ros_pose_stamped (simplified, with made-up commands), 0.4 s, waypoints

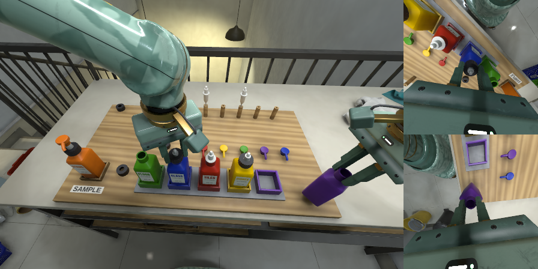R 350 -284 161, -1 12 -99, 100 8 0, 23. L 386 68 157, 0 0 -100, -45 90 0, 31. Base. Head 2 50. Camera 189 2 464, 64 2 -77, 4 -100 0
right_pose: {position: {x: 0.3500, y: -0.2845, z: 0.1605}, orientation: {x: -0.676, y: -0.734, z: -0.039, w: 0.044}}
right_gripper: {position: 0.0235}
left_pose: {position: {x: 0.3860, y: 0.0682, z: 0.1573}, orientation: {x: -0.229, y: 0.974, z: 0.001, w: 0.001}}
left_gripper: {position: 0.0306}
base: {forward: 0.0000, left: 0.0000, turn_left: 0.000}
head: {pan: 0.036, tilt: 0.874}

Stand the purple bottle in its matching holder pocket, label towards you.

right_pose: {position: {x: 0.3625, y: -0.2423, z: 0.2045}, orientation: {x: -0.929, y: -0.366, z: -0.057, w: 0.021}}
right_gripper: {position: 0.0199}
left_pose: {position: {x: 0.3859, y: 0.0688, z: 0.1573}, orientation: {x: -0.315, y: 0.949, z: 0.000, w: 0.000}}
left_gripper: {position: 0.0207}
base: {forward: 0.0000, left: -0.0002, turn_left: 0.000}
